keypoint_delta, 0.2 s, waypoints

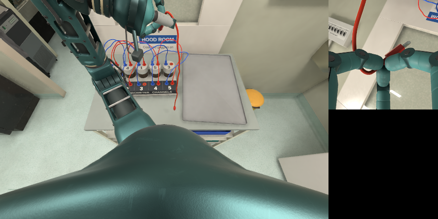R 0 183 367, 57 52 64, -76 2 65, 4, tips 0 -9 138, 10 6 134, -8 5 138. Base. Head 0 63. Camera 1563, 0 89 45, 100 0 0

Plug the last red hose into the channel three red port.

R499499499496500503503500497t500506496i500500500m507496495 B501500490 E501500
